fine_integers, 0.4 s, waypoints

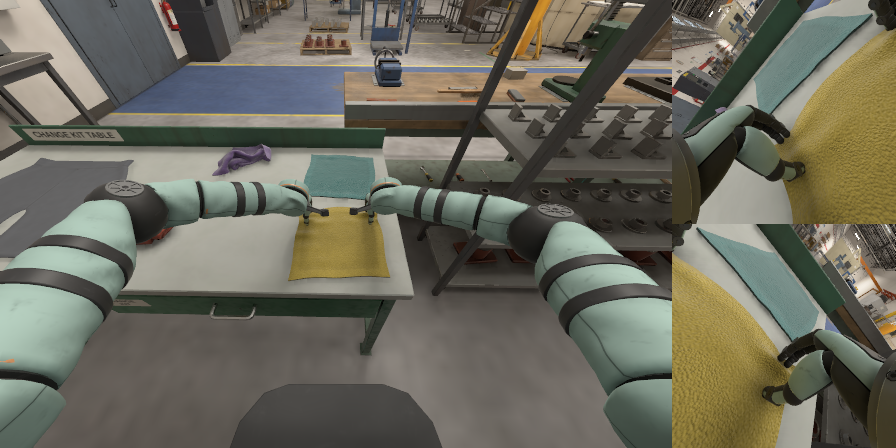R 639 -108 218, 3 0 -100, 100 0 3, 39, tips 12 13 104, 18 64 105, 4 64 105. L 635 92 219, 3 0 -100, -100 0 -3, 38, tips 12 -13 104, 17 -64 105, 4 -64 105. Base. Head 0 42. Camera 139 0 751, 66 0 -76, 0 -100 0
63940,-10788,21846,22048,22062,286,3917,1227,1255,10408,1803,6430,10534,367,6435,10512,63463,9174,21857,-22065,22062,-428,3848,1204,-1315,10405,1741,-6440,10510,363,-6406,10498,0,0,0,12,7313

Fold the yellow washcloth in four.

64021,-10818,21352,22060,22078,230,2706,1310,1744,10408,1800,5635,10533,370,5625,10504,63508,9180,21457,-22068,22114,-365,2768,1297,-1779,10403,1739,-5786,10510,365,-5688,10493,0,-37,-2,-16,7314
